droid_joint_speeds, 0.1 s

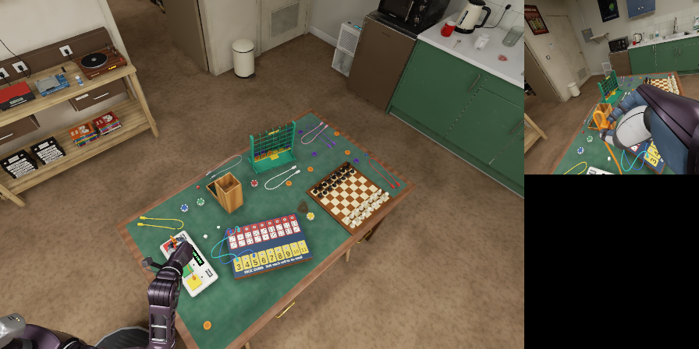R joints 150 63 -97 68 105 -81 63, 475 -357 562, 44 69 -57, 84 -54 0, 1, tips 13 29 104, 13 49 106, 5 37 55, -9 35 49, -18 35 44. Torso joints 539. Base. Camera 196 -747 1472, 56 18 -81, 31 -95 0

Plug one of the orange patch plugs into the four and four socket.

[-0.01, -0.01, 0.00, -0.01, 0.00, 0.01, 0.00, 1.00, 0.000, 0.000, 0.000, 0.000, 0.000, 0.000, 0.000, 0.000, 0.000, 0.000, 0.000, 0.000, 0.000, 0.000, 0.000, 0.000, -0.168, -0.201, 0.27]
